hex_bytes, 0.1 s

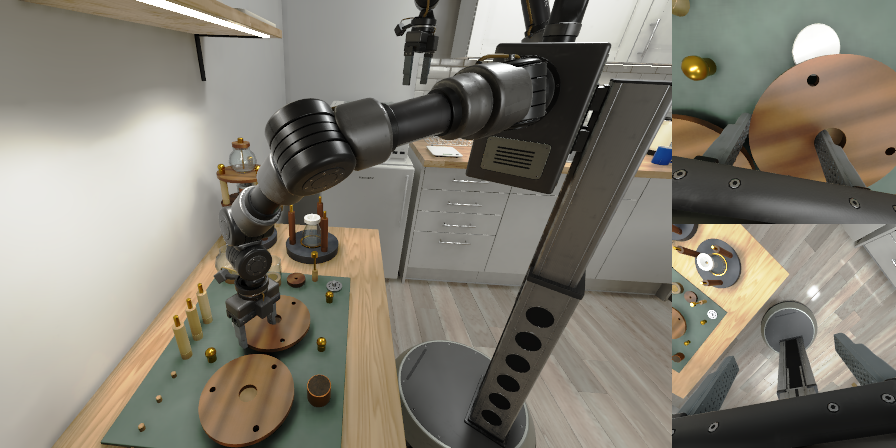R 240 35 995, 0 100 0, 61 0 79, 110. L -165 556 499, 0 100 0, 61 0 79, 72. Base. Camera 1361, 2 47 88, 100 -3 0

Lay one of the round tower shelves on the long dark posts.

80080080080080080000083586A70B8037FC7E56EB800800800
